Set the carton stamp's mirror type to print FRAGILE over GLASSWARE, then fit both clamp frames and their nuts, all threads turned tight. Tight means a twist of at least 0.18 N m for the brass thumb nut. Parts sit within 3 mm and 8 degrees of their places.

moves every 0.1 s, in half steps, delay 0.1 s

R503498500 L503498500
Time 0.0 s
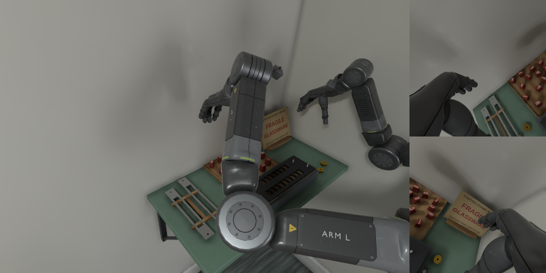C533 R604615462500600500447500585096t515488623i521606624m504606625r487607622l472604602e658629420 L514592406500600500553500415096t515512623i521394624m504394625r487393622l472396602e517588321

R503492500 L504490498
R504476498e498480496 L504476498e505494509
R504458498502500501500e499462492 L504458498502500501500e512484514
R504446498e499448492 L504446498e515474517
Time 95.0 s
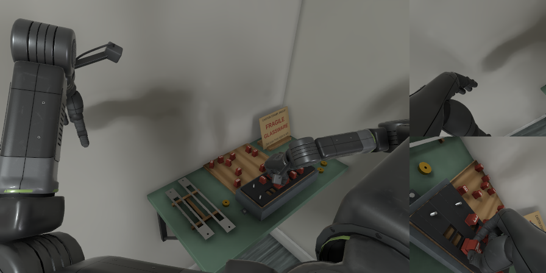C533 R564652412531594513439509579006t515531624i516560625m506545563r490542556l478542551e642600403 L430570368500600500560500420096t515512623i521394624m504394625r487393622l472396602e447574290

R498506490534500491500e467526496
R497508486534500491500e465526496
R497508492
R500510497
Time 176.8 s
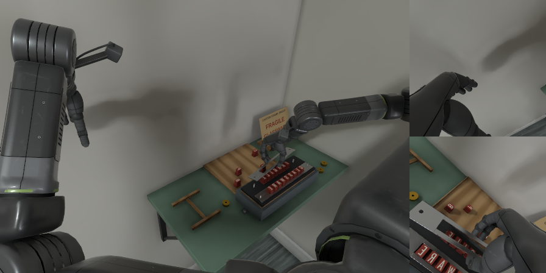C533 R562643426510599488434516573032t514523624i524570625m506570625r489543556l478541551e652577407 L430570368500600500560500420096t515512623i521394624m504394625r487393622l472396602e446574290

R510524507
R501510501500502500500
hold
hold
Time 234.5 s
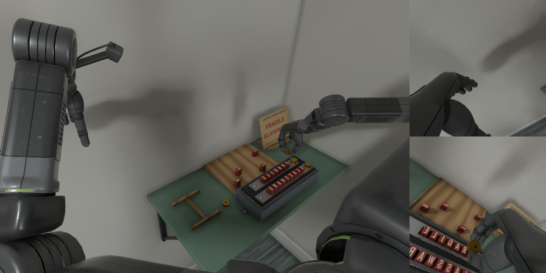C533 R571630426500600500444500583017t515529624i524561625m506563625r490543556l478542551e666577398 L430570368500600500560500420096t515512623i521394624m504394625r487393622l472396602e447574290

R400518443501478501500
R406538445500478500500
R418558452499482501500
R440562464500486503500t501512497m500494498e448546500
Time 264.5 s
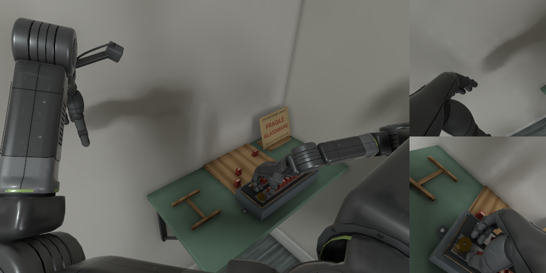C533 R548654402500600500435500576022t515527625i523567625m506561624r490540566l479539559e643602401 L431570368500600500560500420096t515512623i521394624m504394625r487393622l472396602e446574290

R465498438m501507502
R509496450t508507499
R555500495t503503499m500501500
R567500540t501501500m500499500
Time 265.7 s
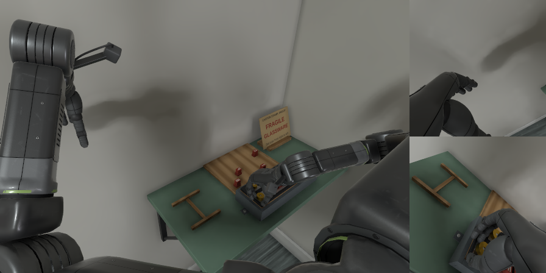C533 R544654393500600500434500576025t515527624i524566625m507569626r490540566l479539559e636608400 L429571368500600500560500420096t515512623i521394624m504394625r487393622l472396602e447574290

R543500544m498494499
R506502528m499493498
R487500510i499493499m500498500
Ri499496499
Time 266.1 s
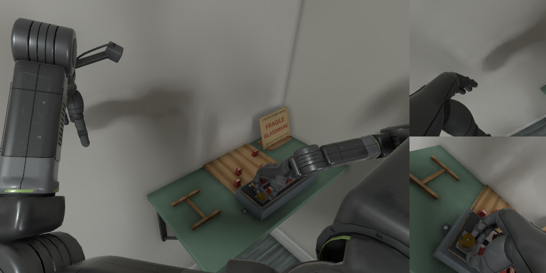C533 R550654400500600500435500576024t516528624i524567626m506566625r490540566l479539559e644603400 L430570368500600500560500420096t515512623i521394624m504394625r487393622l472396602e446574290

Ri500499499m500501500
Ri500501500m500501500
R501498501
R497498514
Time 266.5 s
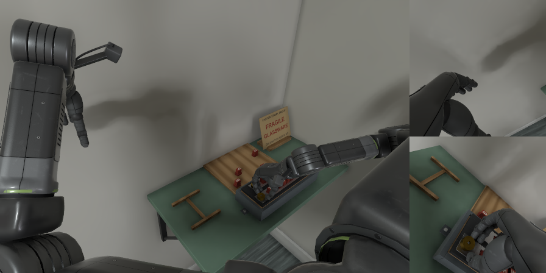C533 R549654400500600500435500576024t516528624i524566625m506567625r490540566l479539559e643603400 L430570368500600500560500420096t515512623i521394624m504394625r487393622l472396602e447574290

R489498520e490492510
R463498492
R445500459m500505502
R466500440m500507503
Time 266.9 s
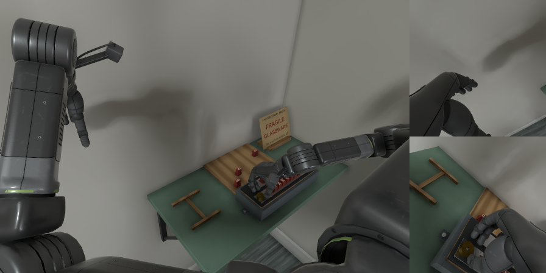C533 R545654400501600500435500576027t509523624i524567625m506564624r490540566l479539559e640603402 L431570368500600500560500420096t515512623i521394624m504394625r487393622l472396602e447574290

R509496450t507507500m500502501
R552498495
R569498538m500499499
R539500557m499494498e544458509
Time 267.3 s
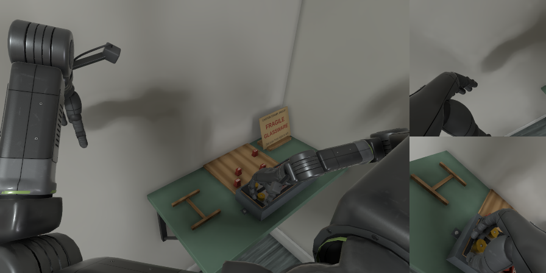C533 R547654395500600500434500576028t515527624i524567626m507573627r490540566l479539559e639607400 L429571368500600500560500420096t515512623i521394624m504394625r487393622l472396602e446574290

R492502548m499494498
R449500504t499499500i499496499m500499500
R434498459i500499500
R465498438m501506503
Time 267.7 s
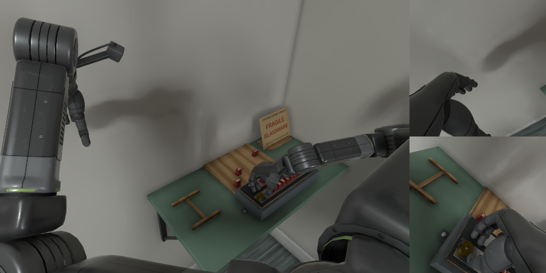C533 R546654401501600500435500576026t510524625i523566625m506562624r490540566l479539559e640603402 L431570368500600500560500420096t515512623i521394624m504394625r487393622l472396602e447574290

R509496450t508507500m500502501
R552500495e552474498
R569500538t501501500
R541500559m499494498
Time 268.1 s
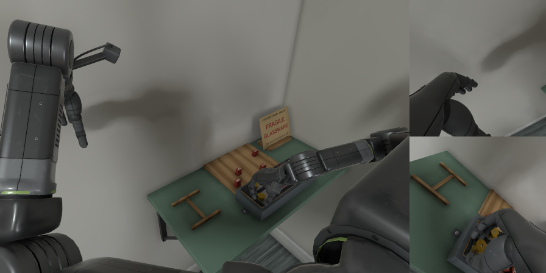C533 R547654395500600500434499575028t516527625i524567626m507573627r490540566l479539559e638606400 L429571367500600500560500420096t515512623i521394624m504394625r487393622l472396602e446574290

R492502548m500494498
R446498504i499496499m500499499
R434498459i500499500
R465500438m501507503
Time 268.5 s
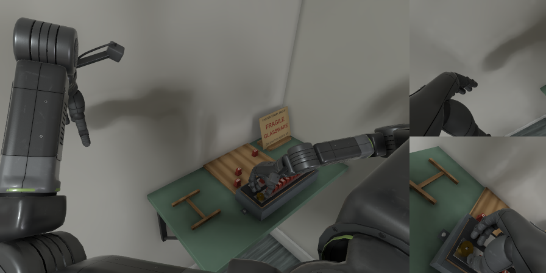C533 R545654401501600500435500576026t510523625i524566625m506562624r490540566l479539559e640603402 L431570368500600500560500420096t515512623i521394624m504394625r487393622l472396602e447574290

R510496449t508507499m500503501
R555498495t502504500m500500501e554474499
R569498538t500501500m500499500
R538500559m499493498
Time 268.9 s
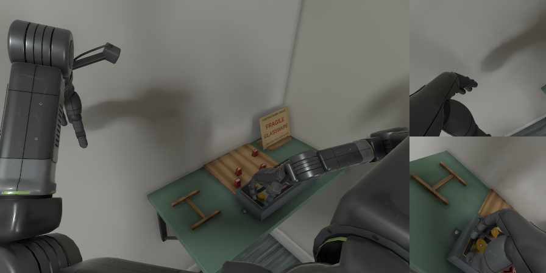C533 R548654395500600500434499575028t516527624i524567626m507574627r490540566l479539559e639606400 L429571367500600500560500420096t515512623i521394624m504394625r487393622l472396602e447574290

R492502548m499494498
R449498504i499496499m500499500
R436498460m500503501
R466500440i500500499m501506502
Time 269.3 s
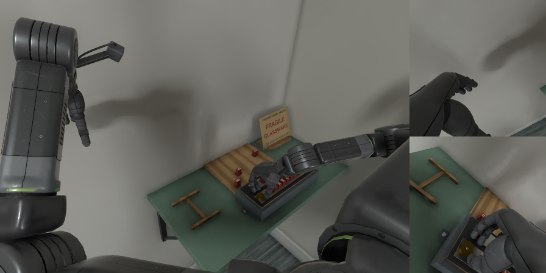C533 R545654400501600500435500576026t509524625i524566625m506563624r490540566l479539559e640603402 L431570368500600500560500420096t515512623i521394624m504394625r487393622l472396602e447574290

R509498450t508507499i500501500e500510494
R552498495t503503499e551474499
R567498540t501501500m500499500e574452501
R538500559t499500500
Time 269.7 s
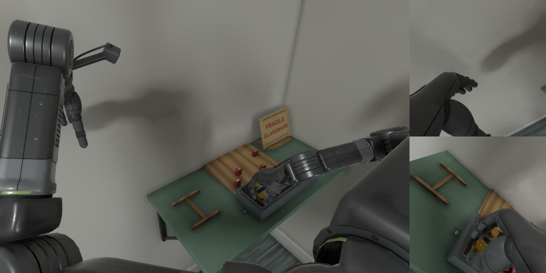C533 R548654395500600500434500576028t516527624i524568626m508574627r490540566l479539559e638606401 L429571368500600500560500420096t515512623i521394624m504394625r487393622l472396602e446574290

R492502548m499493498
R448498502i499496499m500498499
R436498460i500499500m500503501
R466498440m500507502
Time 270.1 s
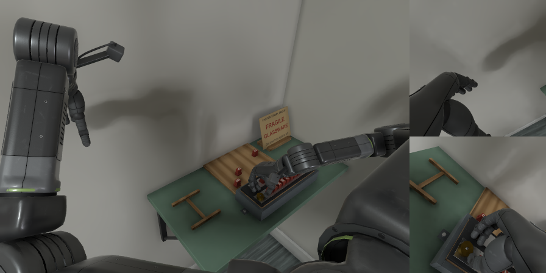C533 R545654401501600500435500576024t508525624i524566625m506562624r490540566l479539559e640603402 L431570368500600500560500420096t515512623i521394624m504394625r487393622l472396602e447574290

R507496443t513505501m500503501
R551498493e549476498
R566500538t502501500m500499500e574450504
R539502560t499500500m499493499
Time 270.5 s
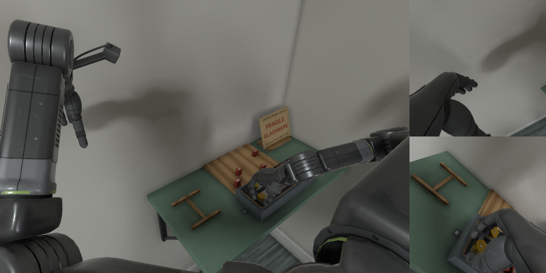C533 R547654395500600500434500575028t516527625i524567626m507574627r490540566l479539559e638606400 L429571367500600500560500420096t515512623i521394624m504394625r487393622l472396602e446574290

R494502550i498495499m499493498
R449498504i499496499m500499499
R436498460i500499500
R466498440m501507502
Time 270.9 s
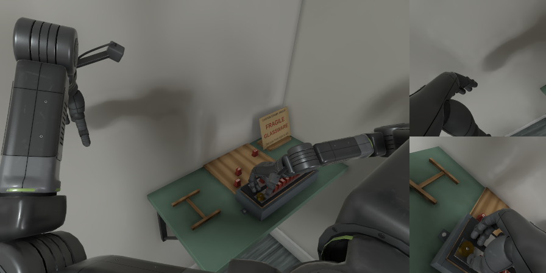C533 R545654400500600500435500576026t509523625i524566625m506563624r490540566l479539559e640603402 L431570368500600500560500420096t515512623i521394624m504394625r487393622l472396602e447574290

R509496447t510508499
R554498493m500500501e552476497
R567498537500498500500t501501500e576448504
R541500547499486499500
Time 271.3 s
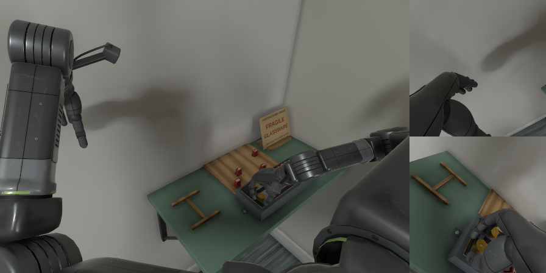C533 R547654395500600500434500575028t516528624i524567626m508574627r490540566l479539559e638606401 L429571367500600500560500420096t515512623i521394624m504394625r487393622l472396602e446574290

R502502530499472499500i498495499m499492498
R477498503500462500500i498493498m500498499
R476496485500458500500t499500500m500500499
R486496483500438500500i500499500m500501500
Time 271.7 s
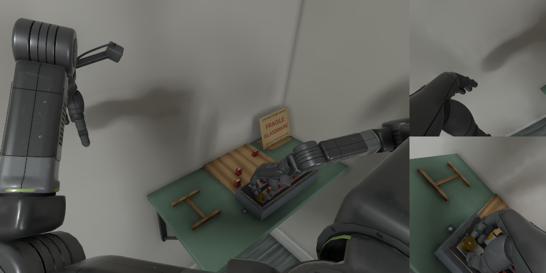C533 R548654399500600500420501560024t516527625i524566625m506565625r490540566l479539559e645599402 L430570368500600500560500420096t515512623i521394624m504394625r487393622l472396602e447574290

R496500490500418500500
R501498499499414501500i500501501e509436525
R501496501499420501500i500501500
R501496504499426501500
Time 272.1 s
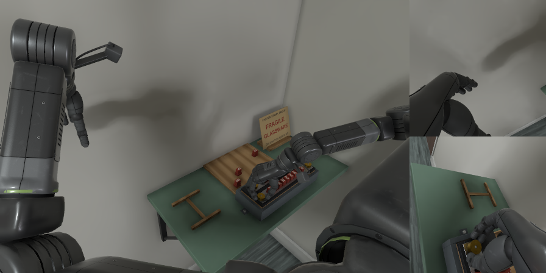C533 R547654397501600500400501508024t515527625i524566626m506566625r490540566l479539559e646590406 L430570368500600500560500420096t515512623i521394624m504394625r487393622l472396602e447574290

R500496500500446503500
R499496499500470503500
hold
R501498499500496500500
